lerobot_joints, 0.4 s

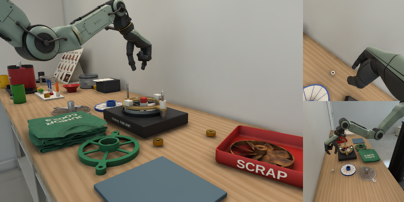R joints -1 42 77 -7 -83 10, 819 7 183, -1 0 -100, 98 -18 -1, 17, tips 20 31 148, 20 82 150, 8 52 89, -13 48 79. Torso joints 646. Base. Camera 81 -676 269, 75 62 -24, 63 -77 -2
{"j1.pos": -1.0, "j2.pos": 41.8, "j3.pos": 77.0, "j4.pos": -7.1, "j5.pos": -82.8, "j6.pos": 10.1, "grip.pos": 15, "thumb_x.pos": 19.5, "thumb_y.pos": 31.0, "thumb_z.pos": 148.5, "index_x.pos": 20.0, "index_y.pos": 81.7, "index_z.pos": 150.2, "middle_x.pos": 8.3, "middle_y.pos": 52.4, "middle_z.pos": 89.5, "ring_x.pos": -13.5, "ring_y.pos": 48.1, "ring_z.pos": 79.5, "t1.pos": 646.2, "forward.pos": 0.0, "left.pos": 0.0, "turn_left.pos": 0.0}

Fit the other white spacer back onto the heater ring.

{"j1.pos": -4.5, "j2.pos": 43.3, "j3.pos": 62.3, "j4.pos": -9.4, "j5.pos": -69.7, "j6.pos": 15.6, "grip.pos": 15, "thumb_x.pos": 19.7, "thumb_y.pos": 31.4, "thumb_z.pos": 148.5, "index_x.pos": 20.0, "index_y.pos": 81.0, "index_z.pos": 150.1, "middle_x.pos": 8.2, "middle_y.pos": 52.5, "middle_z.pos": 89.3, "ring_x.pos": -13.5, "ring_y.pos": 48.1, "ring_z.pos": 79.6, "t1.pos": 646.1, "forward.pos": 0.1, "left.pos": 0.0, "turn_left.pos": 0.0}
